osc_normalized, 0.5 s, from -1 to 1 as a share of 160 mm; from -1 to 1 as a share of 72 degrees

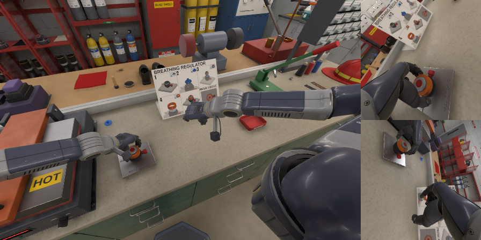R 474 -250 187, 34 -26 -91, 62 79 0, 33, tips 15 13 125, 15 80 125, 6 43 74, -10 40 66, -21 39 60. L 493 48 84, 0 1 -100, -73 68 0, 67, tips 15 -6 125, 24 -87 126, 6 -88 126, -10 -40 66, -22 -39 59. Base. Head -22 47. Camera 108 -31 652, 63 -26 -73, -38 -93 0

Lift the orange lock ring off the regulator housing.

[0.001, -0.002, -0.001, 0.000, 0.000, 0.000, 0.31, 0.000, 0.000, 0.000, 0.000, 0.000, 0.000, 0.000, 0.000, 0.000, 0.000, 0.000, 0.000, 0.000, 0.000, 0.000, 0.005, -0.005, 0.003, 0.006, -0.003, -0.269, -0.39, 0.000, 0.000, 0.000, 0.000, 0.000, 0.000, 0.000, 0.000, 0.000, 0.000, 0.000, 0.000, 0.000, 0.000, 0.000, 0.000, 0.000, 0.000, 0.000, 0.000]
